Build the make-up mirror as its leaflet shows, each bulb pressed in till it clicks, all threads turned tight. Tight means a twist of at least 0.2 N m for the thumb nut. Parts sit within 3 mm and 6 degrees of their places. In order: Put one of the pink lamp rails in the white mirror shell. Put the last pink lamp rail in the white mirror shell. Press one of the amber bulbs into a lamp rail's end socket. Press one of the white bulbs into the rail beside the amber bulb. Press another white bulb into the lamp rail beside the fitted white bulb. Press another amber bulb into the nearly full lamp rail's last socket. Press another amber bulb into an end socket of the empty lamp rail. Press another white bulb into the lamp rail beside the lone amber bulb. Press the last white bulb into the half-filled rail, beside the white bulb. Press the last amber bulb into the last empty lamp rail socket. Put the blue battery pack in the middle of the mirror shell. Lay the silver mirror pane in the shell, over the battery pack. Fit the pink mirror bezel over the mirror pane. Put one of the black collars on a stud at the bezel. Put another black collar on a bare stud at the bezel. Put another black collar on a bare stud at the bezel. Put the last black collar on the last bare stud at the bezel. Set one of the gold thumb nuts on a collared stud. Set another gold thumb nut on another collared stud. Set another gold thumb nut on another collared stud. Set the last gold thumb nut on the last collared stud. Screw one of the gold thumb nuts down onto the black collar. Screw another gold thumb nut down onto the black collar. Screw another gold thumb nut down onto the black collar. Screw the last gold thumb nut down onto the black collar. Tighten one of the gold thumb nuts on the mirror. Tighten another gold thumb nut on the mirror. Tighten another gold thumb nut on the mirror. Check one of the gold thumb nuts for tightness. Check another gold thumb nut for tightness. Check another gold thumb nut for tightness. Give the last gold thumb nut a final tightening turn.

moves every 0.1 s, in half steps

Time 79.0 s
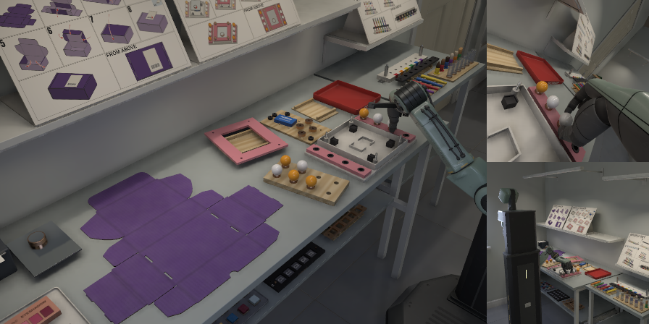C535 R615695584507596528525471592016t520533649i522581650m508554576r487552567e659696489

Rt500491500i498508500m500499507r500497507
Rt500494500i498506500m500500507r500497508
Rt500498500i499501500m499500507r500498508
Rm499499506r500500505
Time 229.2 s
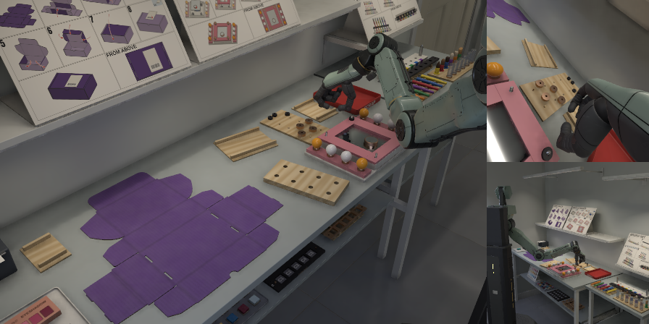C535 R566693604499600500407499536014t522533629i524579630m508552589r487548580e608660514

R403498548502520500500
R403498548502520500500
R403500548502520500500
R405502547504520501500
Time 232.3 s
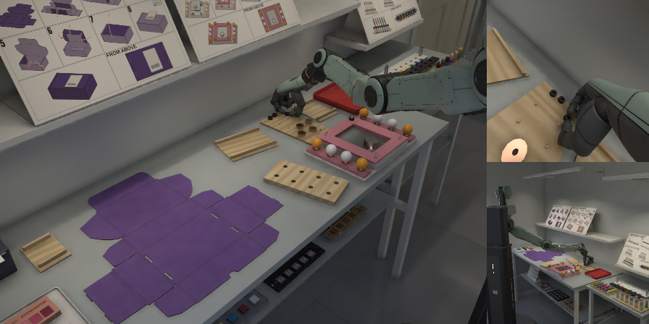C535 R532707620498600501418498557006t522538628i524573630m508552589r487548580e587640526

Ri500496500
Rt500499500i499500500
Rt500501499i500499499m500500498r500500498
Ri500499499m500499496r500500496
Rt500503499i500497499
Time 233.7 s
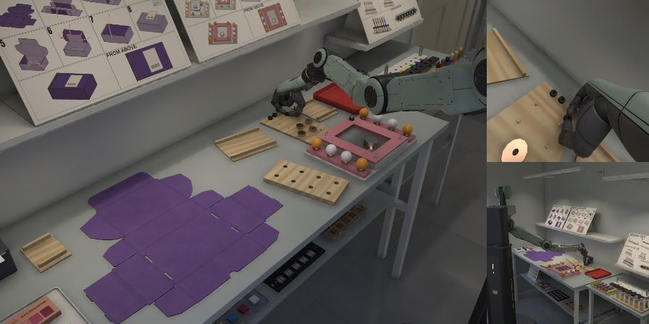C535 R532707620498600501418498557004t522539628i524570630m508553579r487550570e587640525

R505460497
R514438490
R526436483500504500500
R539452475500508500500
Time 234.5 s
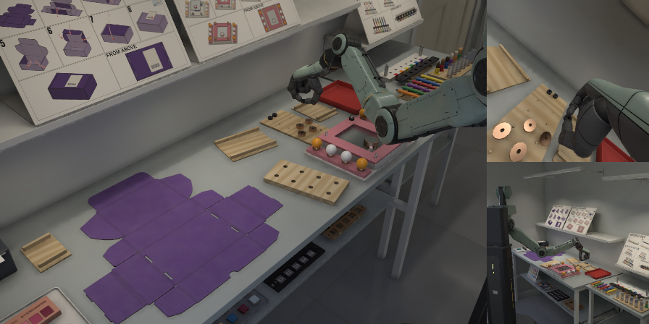C535 R547690611498600502424497565004t522539628i524570630m508553579r487550570e596658514

R587502441498516498500
R591502440496516499500
R591502438496516499500
R591500438498516500500
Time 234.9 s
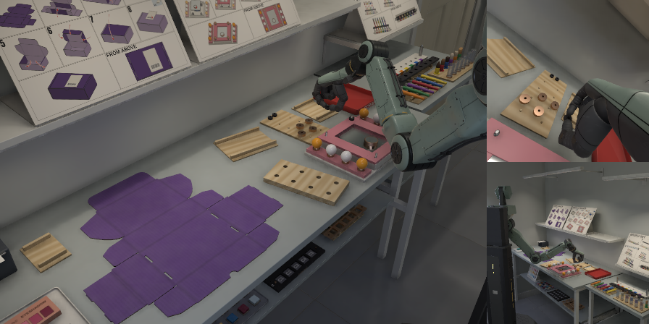C535 R566690598498600502432497574004t522539628i524570630m508553579r487550570e605671501

R591502438498516500500
R591502438496516499500
R593502439496516499500
R593500439498516498500
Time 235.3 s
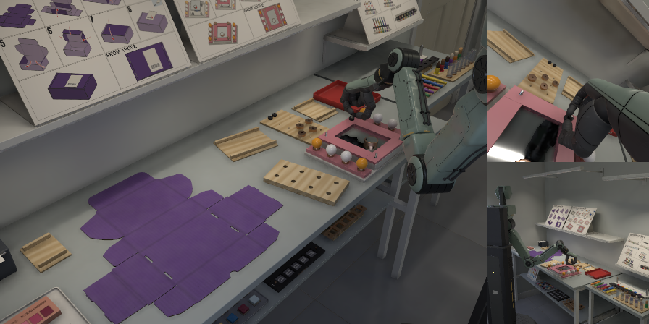C535 R586690585498600502442497582004t522539628i524570630m508553579r487550570e613680489

R591500438498516498500
R591502438498516500500
R589502440496516499500
R584502445496514497500
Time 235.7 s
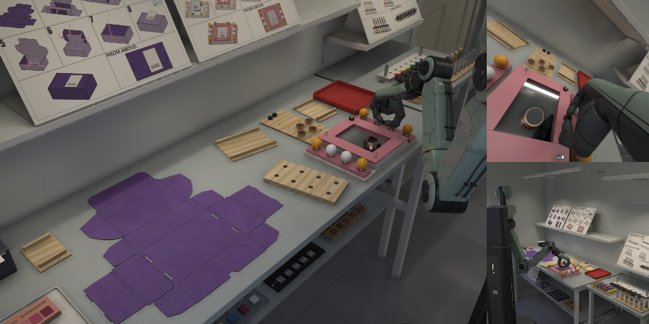C535 R606690571498600502453497588004t522539628i524570630m508553579r487550570e619685477

R565500458498510498500
R544500472498508500500
R523500486
R507502495
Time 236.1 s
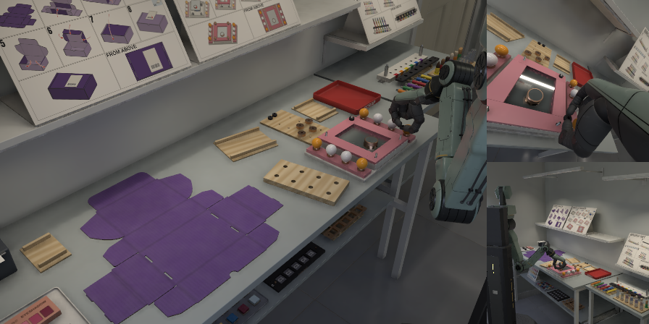C535 R617690565498600502458497591004t522539628i524570630m508553579r487550570e621686472

hold
hold
hold
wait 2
R500502500
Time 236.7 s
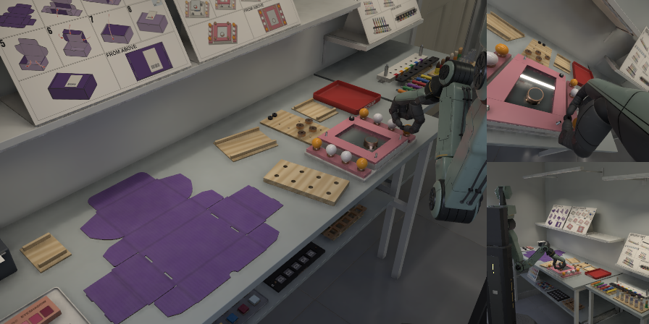C535 R617690565499600502458498591004t522539628i524570630m508553579r487550570e621686472

R498506498
R498510498
R498512498
R498510498
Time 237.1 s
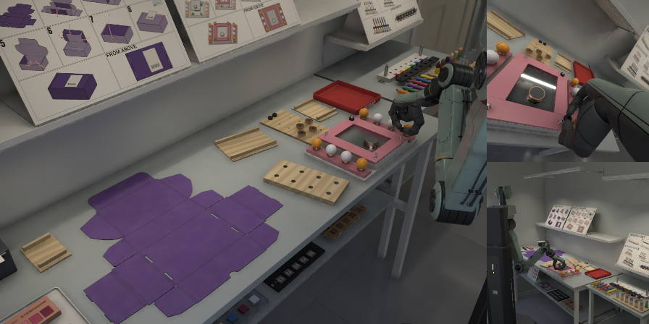C535 R616692564499600502458498591004t522539628i524570630m508553579r487550570e621687471

R498510498
R498510498
R498510498
R498510498
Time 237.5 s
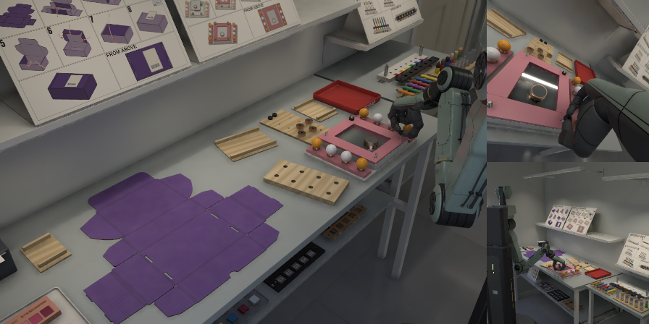C535 R616694564499600501458498591004t522539628i524570630m508553579r487550570e620687469

R500510500
R500508500
R500508500
R500508500
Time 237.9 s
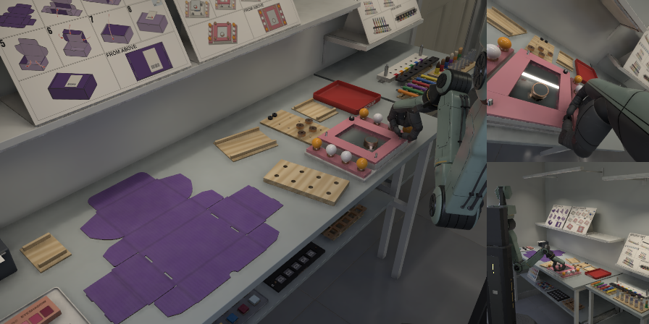C535 R616696564499600501458498591004t522539628i524570630m508553579r487550570e620688468

R500508500
R500508500
R500510500
R500508500
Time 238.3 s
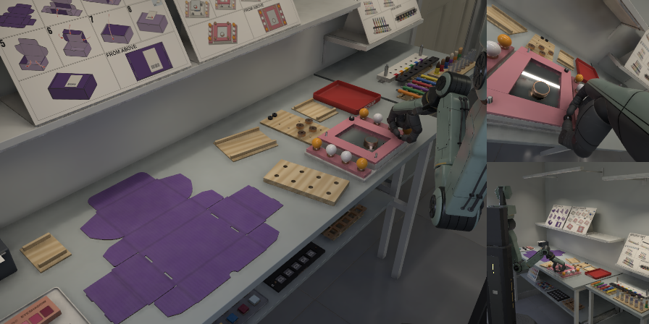C535 R616698564499600502458498591004t522539628i524570630m508553579r487550570e620688467

R500504498
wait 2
R500502500r500501500
Rt500501500i500499500
Rt500499500i500500501r500499500
Ri500501500r500499500
Rt500499500
Rt500499500i500502500
Rt500498500i499503500
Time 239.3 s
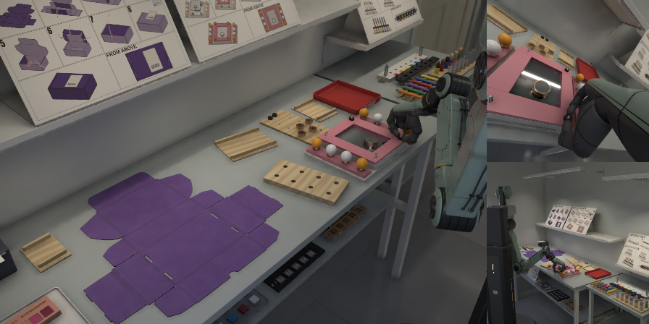C535 R616699564499600502458498591006t522537628i524572629m508553579r487550570e620688466

Rt500493502i499507500m500500501r500500501
Rt500493502i498509501m500499505r500499505
Rt501494501i499509501m500500507r500499507
Rt500496501i499504501m500500507r500499506
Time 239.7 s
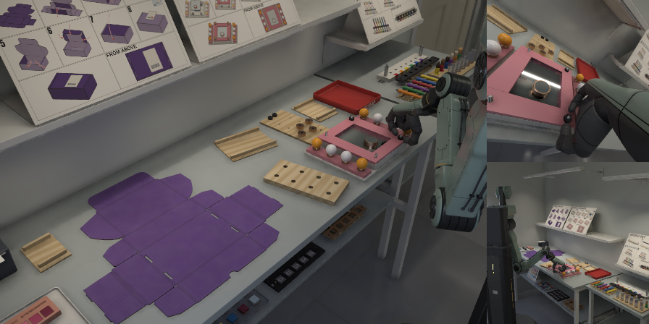C535 R616699564499600502458498591017t522530629i523581630m508552585r487548576e620688466

Rt501500500i500501501m499500506r500500505
Rt500503499i500498500m499500503r500500502
R500490500t501507498i501495499m500500498r500501498
R498474500t500510496i501491497m500500496r500500496
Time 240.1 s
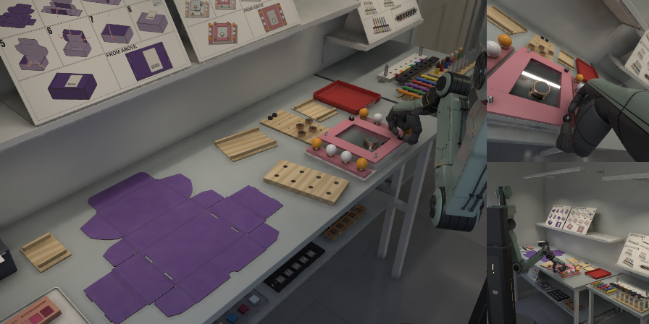C535 R616697564499600501458498591011t523534628i524577629m508552587r487549578e620688467

R481468513t500509497m500500496
R454474530500498500500t499497502i499504502m500500503r500499503
R431484542500496500500m500500503r500500504
R417492549500496500500
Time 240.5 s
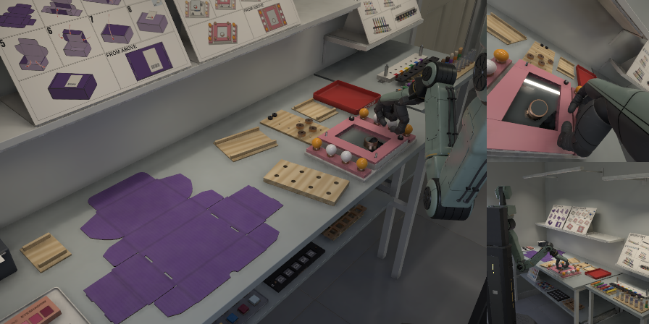C535 R605693570499600501456498590012t522535629i523579630m508552588r487548579e618686474

R412498552500494500500m500500502
R412500552
R412500552502496500500
R412498552502494500500
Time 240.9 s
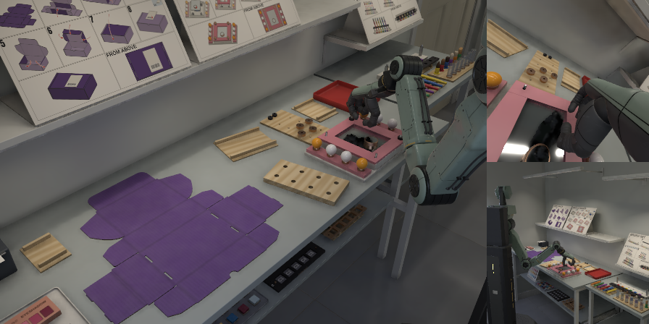C535 R585693582499600500453499588013t522534629i523580630m508552590r487549580e612682483

R412498552502494500500
R412500552502496500500
R411500552502496502500
R412500552502496502500
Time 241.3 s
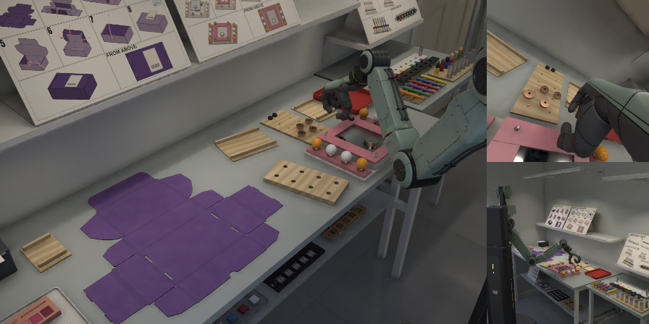C535 R566693593499600500450500587013t522533629i523580630m508552590r487549580e604676494

R412500552504496501500
R412498552504494501500
R412498552
R412498552502496502500
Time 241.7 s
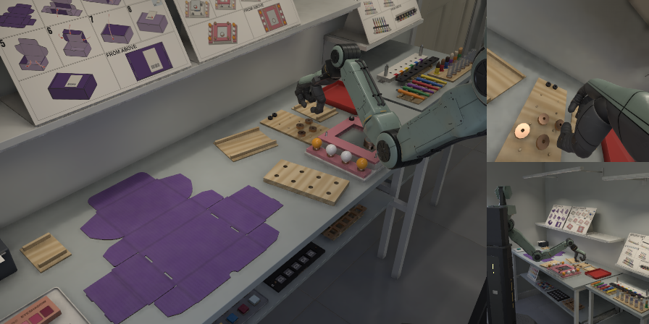C535 R546692604499600500447499585013t522533629i523580630m508552590r487549580e594667504

R414500553502494500500
R414500555
R419504550504496501500
R428510543504496503500
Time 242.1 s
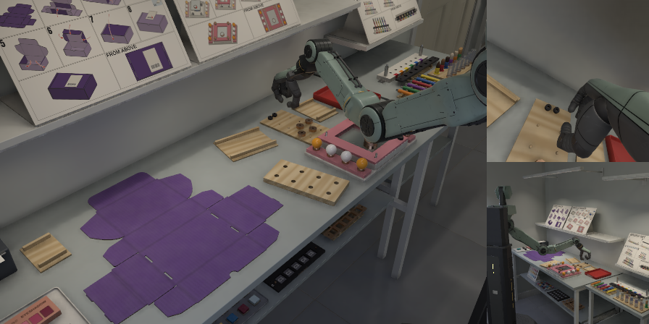C535 R528693615500600500444500583013t522533629i523580630m508552590r487549580e584654514

R442516536504496503500
R463524523
R484526511
R495516503
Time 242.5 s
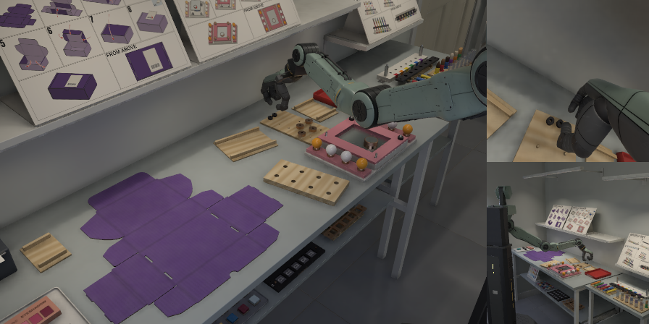C535 R521698619499600501442499582013t522533629i523580630m508552590r487549580e579646519

hold
R502500500
hold
hold
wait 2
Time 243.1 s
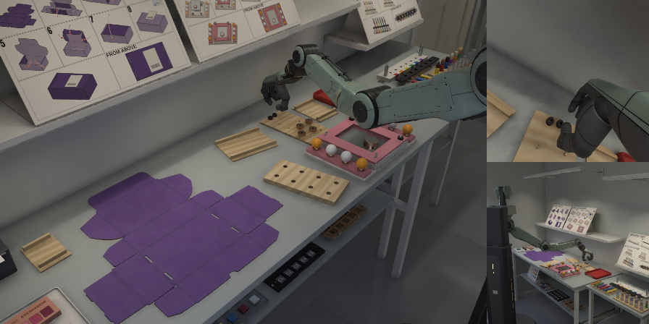C535 R521698619499600502443498582013t522533629i523580630m508552590r487549580e579646518

R500510500
R500522500
R500532500
R500534500
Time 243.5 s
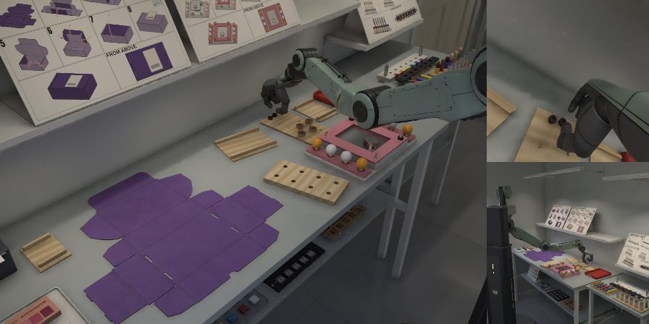C535 R521703619499600501443498582013t522533629i523580630m508552590r487549580e579646518

R500528500
R500518500
R502510498
hold
